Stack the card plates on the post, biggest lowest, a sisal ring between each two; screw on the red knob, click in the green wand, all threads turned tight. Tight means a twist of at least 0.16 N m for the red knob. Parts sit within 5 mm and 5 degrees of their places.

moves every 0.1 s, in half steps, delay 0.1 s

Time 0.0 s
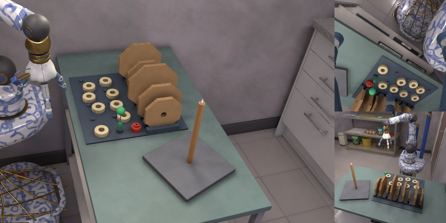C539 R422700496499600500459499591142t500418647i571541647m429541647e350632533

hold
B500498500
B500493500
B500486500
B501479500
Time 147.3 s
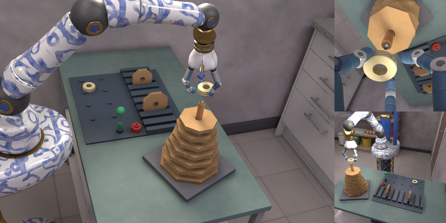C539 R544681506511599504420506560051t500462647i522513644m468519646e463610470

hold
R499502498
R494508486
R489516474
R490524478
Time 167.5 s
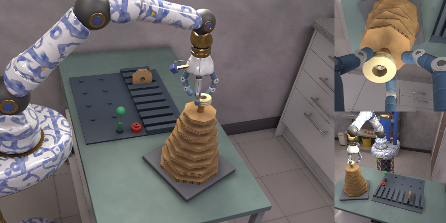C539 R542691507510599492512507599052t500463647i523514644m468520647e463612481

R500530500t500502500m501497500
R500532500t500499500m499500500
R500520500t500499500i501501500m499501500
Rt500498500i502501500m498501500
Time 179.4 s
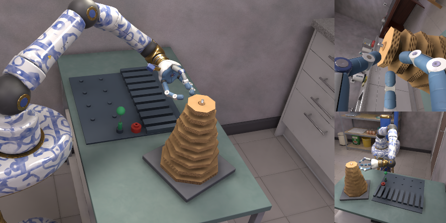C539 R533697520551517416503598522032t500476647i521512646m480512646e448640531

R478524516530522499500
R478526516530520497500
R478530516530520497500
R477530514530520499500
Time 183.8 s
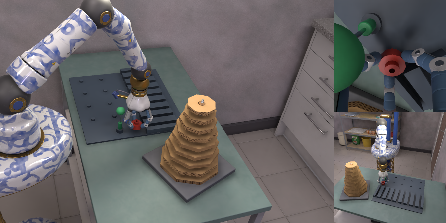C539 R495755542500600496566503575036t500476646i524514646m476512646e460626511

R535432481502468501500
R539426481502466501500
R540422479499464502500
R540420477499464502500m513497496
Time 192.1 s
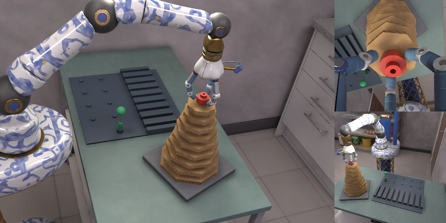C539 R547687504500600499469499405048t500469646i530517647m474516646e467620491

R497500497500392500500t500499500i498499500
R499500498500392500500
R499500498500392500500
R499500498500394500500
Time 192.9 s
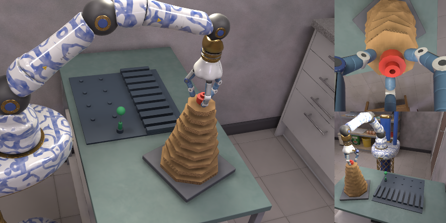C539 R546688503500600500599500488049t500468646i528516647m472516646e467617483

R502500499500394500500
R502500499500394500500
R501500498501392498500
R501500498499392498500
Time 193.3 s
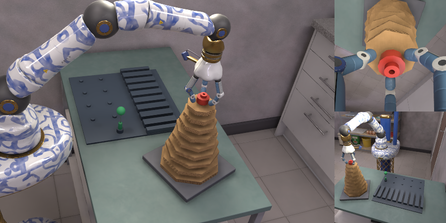C539 R546688503500600500583500556049t500468646i528516647m472516646e469617479

R502498499498392499500
R502500501500392500500
R502500501500392500500
R502498501498394499500
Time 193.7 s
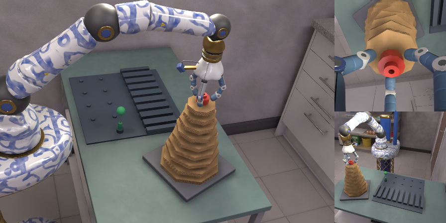C539 R547688503500600500514500599049t500468646i528516647m472516646e470618476

R502500501498392499500
R501500502500392500500
R500500500500392500500
R499500502501392498500
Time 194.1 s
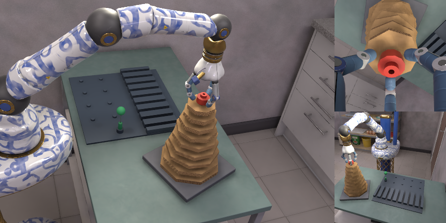C539 R547688503500600500437500577049t500468646i528516647m472516646e472620473

R501500502501394498500t500502500i497499500m501499500
R501500502498394499500t500504500i496498500m503498500
R499500502498400499500t500504500i496498500
R498498501500438500500t500504500i496497500m503498500
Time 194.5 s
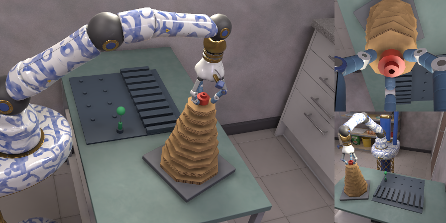C539 R547688504500600499400500507044t500470646i526515647m474515646e473621470

Rt500504501i500499500m503498501
R500500500500498500500t500504501i501500500m503498501
Rt500499500m504498500
R500500500500508500500m502499500
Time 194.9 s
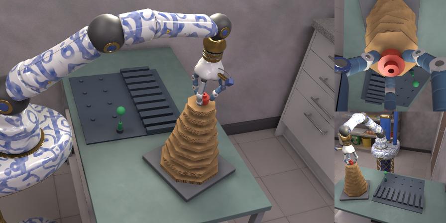C539 R547688504500600500401500489039t500474647i526515647m476513647e473621470

R500500500500546500500t500505498i494496498m505497498
R502500499500586500500t500508498i492495497m507496497
R502500499502604501500t500508498i491495497m507495497
R501500498502608501500t500507498i490495497m508494497
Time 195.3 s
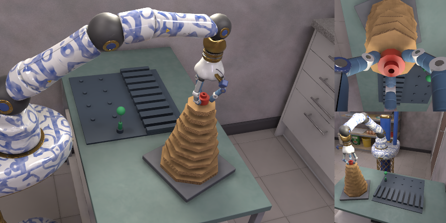C539 R547688504500600500405500533036t500475646i525514647m478514647e472620472

R501500498500608500500t500508498i489495496m509493496
R500500500500608500500t500509497i488494495m510492495
R500500500502606501500m511492495
R500500500501606502500
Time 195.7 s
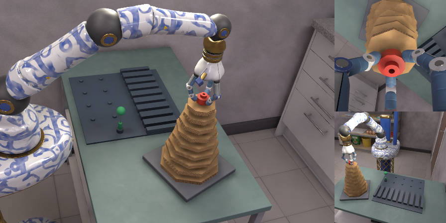C539 R547688503501600500470500595036t500476647i524514646m479514646e471619475

R500500500499608502500
R500500500500608500500
R498500499502606501500
R498500499502606501500
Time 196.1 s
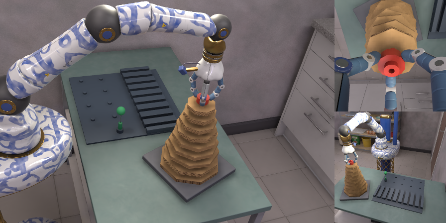C539 R547688503500600500540500592036t500475647i524513646m479513646e470618478

R500500500500608500500
R500500500500608500500i487495495m510493495
R499500502502606501500
R499500502502608501500
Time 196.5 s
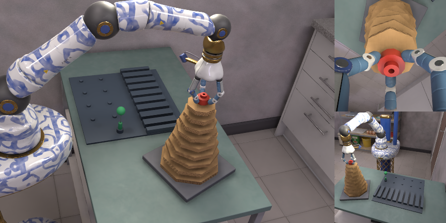C539 R547688503500600500597500523036t500475647i524514646m478513646e468618482

R500500500500608500500
R500500500500606500500
R499500502500608500500
R500500500500608500500
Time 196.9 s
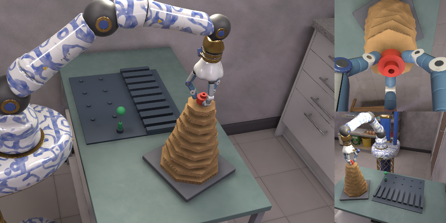C539 R546688503500600500588500453036t500475647i524514646m478513646e468618486

R502500501500606500500
R502500501501606498500
R502500501501608498500
R502500501500608500500t500510496i489495496m511494496
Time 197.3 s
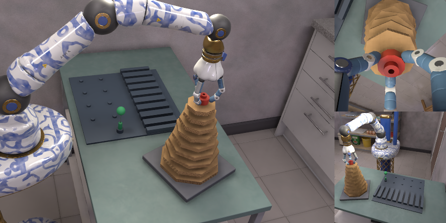C539 R546688504500600500526500403036t500476647i523514646m478513646e467619490

R502500501500608500500
R502500501500608500500
R502500501500608500500
R502500499500606500500
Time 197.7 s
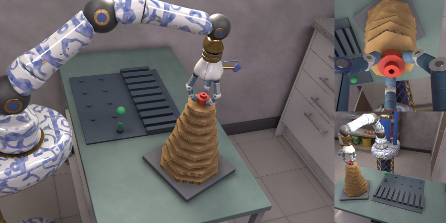C539 R547688504500600500438500422036t500476646i523515646m478514646e467621493

R501500498500606500500
R501500498500602500500t500507498i491495497m508495497
R500500500500568500500t500502499i497498499m503498499
Rt500499500i501500500m499500500
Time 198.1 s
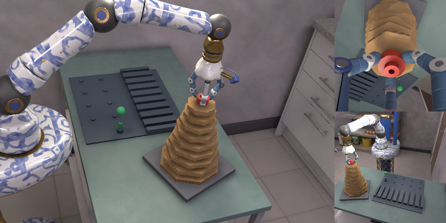C539 R547688504501600500402501480036t500476646i524514647m478514647e466622496

R500500500500464500500t500499500i501501500m499501500
R500500500500416500500t500499500i501501500m498501500
R500498500500396500500t500498500i502501500m498502500
R500498500498392499500t500494500i504502500m496503500
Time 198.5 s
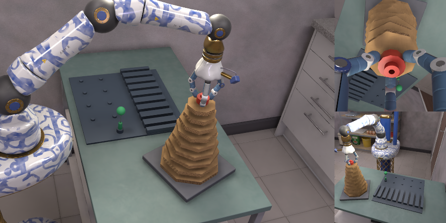C539 R547688504500600500424500435041t500473647i526516647m475515647e467621494

R498500501498392499500t500494500i503501500
R498500501500392500500i501500500m497501500
R498498499500392500500
R499500498500392500500
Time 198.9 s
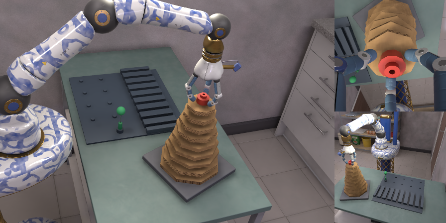C539 R547688504500600500497500400049t500468647i528517647m472517647e467619490

R498500499500392500500
R498500499500394500500
R499498498500394500500
R499498498500394500500
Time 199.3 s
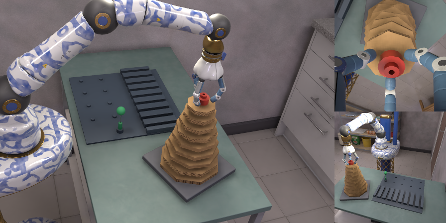C539 R546688504500600500563500423049t500468647i528517647m471517647e467618487

R499500498500392500500
R499500498500392500500
R501500498500392500500
R501500498500394500500
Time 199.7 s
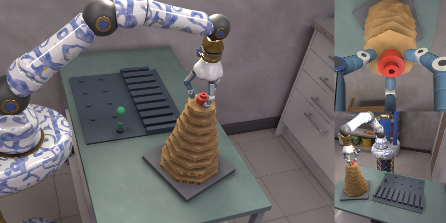C539 R546688503500600500600500505049t500468647i528517647m471517647e468618483

R501500496498394499500
R501500498499392498500
R502500501500392500500
R502500499500392500500
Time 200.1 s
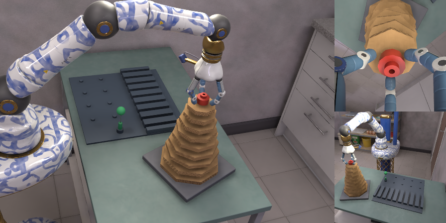C539 R546688503501600500572500570049t500468647i528517647m471517647e469618479

R502500499500392500500
R502498501500394500500
R502500501498394499500
R502500501498392499500
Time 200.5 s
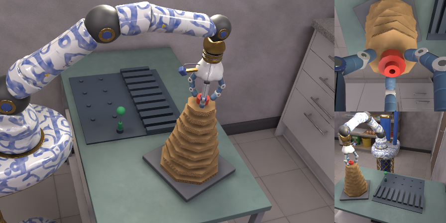C539 R547688503500600500487500599049t500468647i528517647m471517647e471619475

R502498501500392500500
R502500501501392498500
R501500502501392498500
R499500502498392499500t500503500i498498500m503498500
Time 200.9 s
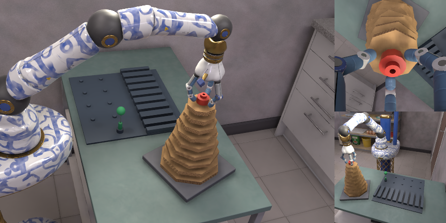C539 R548688504500600500418500557049t500468647i528517647m471517647e472620472

R499500502498394499500t500505500i496497500m505497500
R499498502500400500500t500505500i496497500
R499498502500438500500t500505500i498499500m505497500
Rt500505500i500500499m502499500
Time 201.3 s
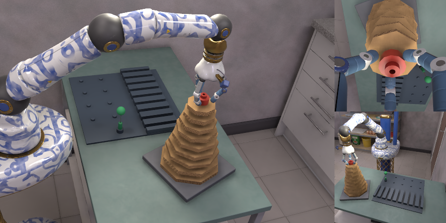C539 R547688504500600500400500496041t500473647i525515647m475514647e473621470

Rt500505500i501500500m501500500
Rt500505500
R500500500500508500500t500502499i496497499m505498498
R499500498500544500500t500504497i492495497m510495496
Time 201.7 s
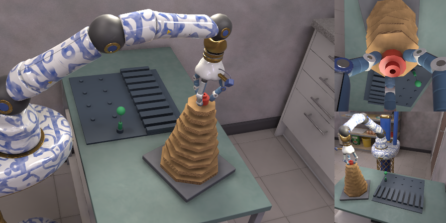C539 R548688504500600500400500493039t500477647i526515647m475514647e473621470

R499500496502586501500t500508496i488493495m513492494
R499500496502604501500t500508497i489495496m511493496
R499500496500606500500t500508497i488495496m512493496
R499500498500608500500
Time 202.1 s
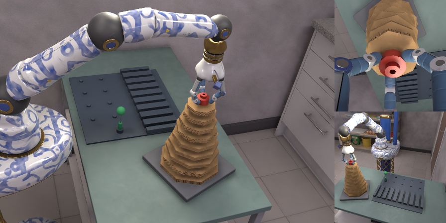C539 R548688503501600500422501562036t500477646i525514646m477513646e472620472

R499500498500608500500
R497500497501608502500i488495496
R497500497501608502500
R497500497500606500500
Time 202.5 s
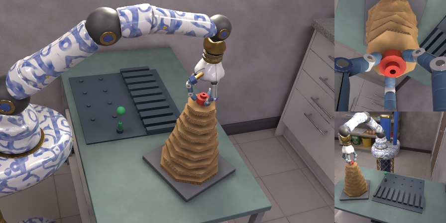C539 R547688503500600500483500599036t500477646i525514646m477513647e470619476

R496500499500606500500
R496500499502608501500
R498500501501608502500
R498500501499606502500
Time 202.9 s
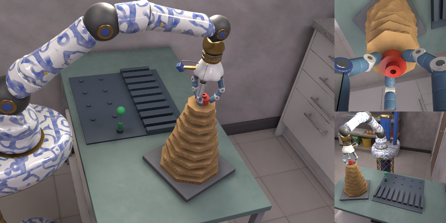C539 R546688503501600500561499579036t500477646i525514646m477513647e469618479

R498500501500608500500
R498500501500608500500
R499500502502608501500
R499500502502608501500i487496496m511492495
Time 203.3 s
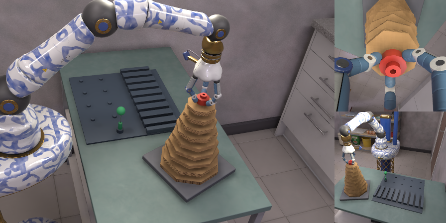C539 R546688503500600500600500509036t500477646i526514646m478513647e467617483

R499500502500608500500
R501500502500606500500
R501500502502606501500
R501500502502608501500
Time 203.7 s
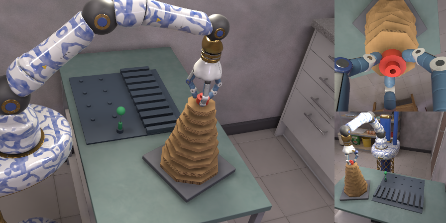C539 R546688504500600500567500426036t500477646i525514646m477512646e467618487

R501500502500608500500
R502500501500608500500
R502500501500606500500
R502500501500608500500
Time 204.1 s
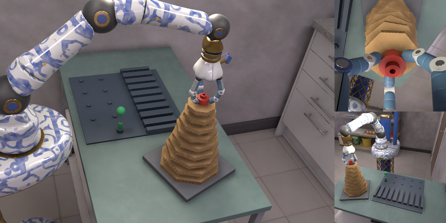C539 R546688504500600500502500400036t500477646i525514646m477512646e466619491

R504500499500608500500m511495495
R502500499502608501500
R502500499500608500500
R503500497500608500500
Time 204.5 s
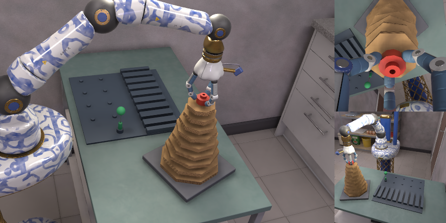C539 R547688504500600500421500439036t500477646i525514646m477512646e467621495

R501500496500600500500t500506498i491497497m509496497
R501500498500566500500t500502499i497499499m503498499e499510518
Rt500499500i501500500m500501500e501510519
R498500499500466500500t500499500i501500500m499501500
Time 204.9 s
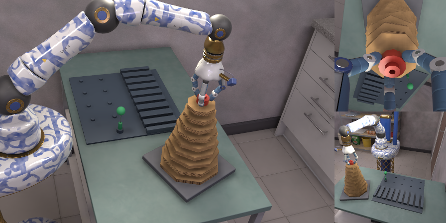C539 R548688504500600500401500484037t500476646i525515646m476512646e467623498

R498500499500416500500t500498500i501501500m499501500
R498500499500394500500t500498500i502501500m498501500
R498500501500392500500t500493500i504503500m496503500
R498498501499392498500t500493500i503502500
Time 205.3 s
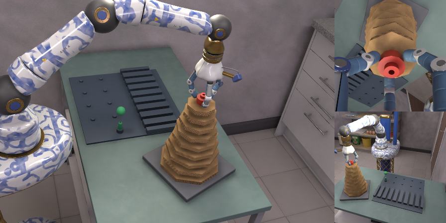C539 R547688504500600500429500430042t500473646i527515647m473513647e467622495

R498498499501392498500t500495500i501500500m498502500
R496500499500394500500m500501500
R498500499498394499500
R498498499500392500500i499500500
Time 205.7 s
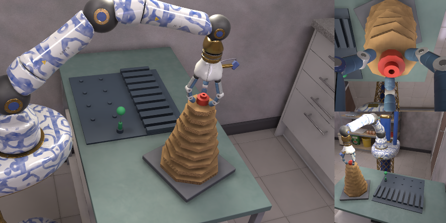C539 R547689504500600500503500400050t500467646i529516647m471516647e466619492

R499498498500392500500
R499500498500392500500
R498500499500392500500
R499498498500392500500
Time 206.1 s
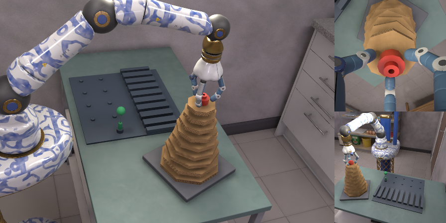C539 R546688503500600500582500443050t500467646i528516647m471516647e467618487

R499500498500392500500
R501500498500394500500
R501500498498394499500
R501500498498392499500
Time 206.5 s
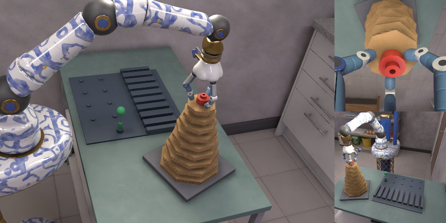C539 R546689503500600500598500522050t500467646i528516647m471516647e468617484

R501500498500392500500
R503500497500394500500
R502500499500394500500
R502500501500392500500
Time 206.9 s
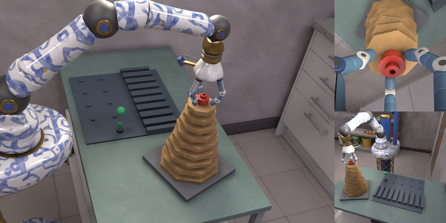C539 R547689503500600500559500581050t500467646i528516647m471516647e469618480

R502500501500392500500
R502498501501392498500
R502498501501392498500
R502498501498392499500
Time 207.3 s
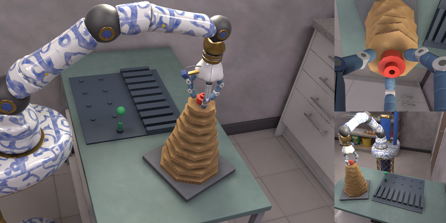C539 R547689503500600500480500598050t500467646i528516647m471516647e470618476

R502500501498392499500
R501500502500392500500
R499500502500394500500t500502500i498499500m503499500
R499500502501394498500t500504500i496497500m505498500
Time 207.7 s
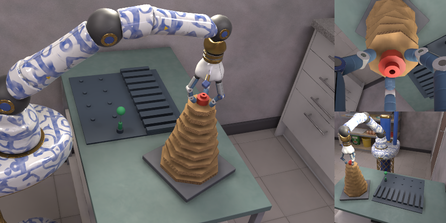C539 R547689504500600500410500543049t500468646i528516647m472516647e472620473

R499500502501400498500t500504500m505498500
R499500502498438499500t500504500i496498500m504497500
R499500502500478500500t500504500i499499500m504497500
R500500500t500504500i500499500m500500499
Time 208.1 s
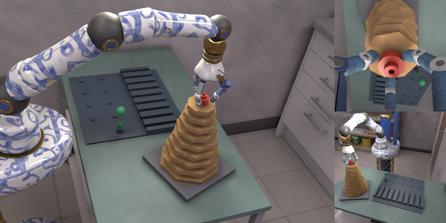C539 R547689504500600500400500495040t500473646i525515647m476513647e473620471

Rt500504500
Rt500501499i496498498m505498498
Rt500504498i491495497m510495497
R500498500500526500500t500505498i490495497m511494497
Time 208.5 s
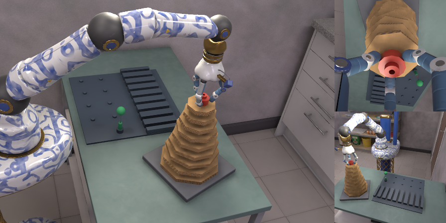C539 R547689504500600500400500498038t500475646i525514646m477513646e473621471

R501498498500568500500i491495497
R501498498500598500500i491496497m509495497
R501500496500606500500i490496497
R499500498500606500500t500506498i488496496m510494496
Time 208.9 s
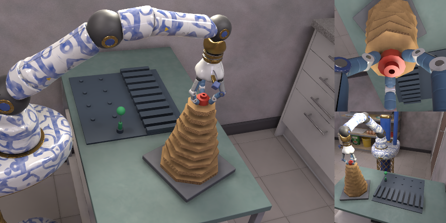C539 R547689504501600500424501565037t500475646i525514647m477513646e472619474

R499498498500608500500t500507498i487495496m511493496
R499500498502608501500t500507497i487495495m512493495
R499500498502608501500
R499498498499608502500
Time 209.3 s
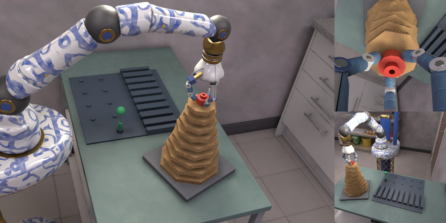C539 R547689503501600500486500599037t500476646i525514647m477513646e470618477

R498498499499608502500
R498500499502608501500
R498500499502608501500
R498498499500606500500
